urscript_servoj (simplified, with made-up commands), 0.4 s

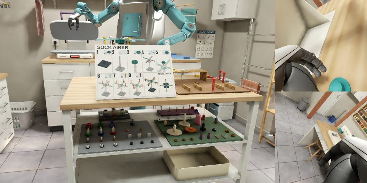R joints -15 64 30 128 60 -77 23, 377 -421 1235, 5 0 -100, 100 0 5, 27, tips 15 18 124, 15 76 125, 6 44 75. L joints -6 50 -18 96 26 -41 33, 393 409 947, 0 0 -100, -100 -9 0, 47, tips 15 -15 124, 24 -77 126, 6 -77 125. Torso joints 538. Base. Camera 1550 1126 1208, -78 -57 -27, -59 80 2
right: servoj([-0.2625, 1.1174, 0.5151, 2.2298, 1.0536, -1.3434, 0.3967])
right: rq_move(182)
right: set_thumb([0.015, 0.018, 0.124])
right: set_index([0.015, 0.076, 0.125])
right: set_middle([0.006, 0.044, 0.075])
left: servoj([-0.0966, 0.8803, -0.3110, 1.6687, 0.4615, -0.7108, 0.5736])
left: rq_move(129)
left: set_thumb([0.015, -0.015, 0.124])
left: set_index([0.024, -0.077, 0.126])
left: set_middle([0.006, -0.077, 0.125])
set_torso([0.538])
set_base([0.000, 0.000, 0.0000])

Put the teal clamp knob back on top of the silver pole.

right: rq_move(184)
right: set_thumb([0.015, 0.017, 0.124])
left: servoj([-0.0931, 0.8700, -0.3156, 1.6521, 0.4543, -0.6994, 0.5690])
left: rq_move(138)
left: set_thumb([0.015, -0.018, 0.125])
left: set_index([0.024, -0.076, 0.126])
left: set_middle([0.006, -0.076, 0.125])
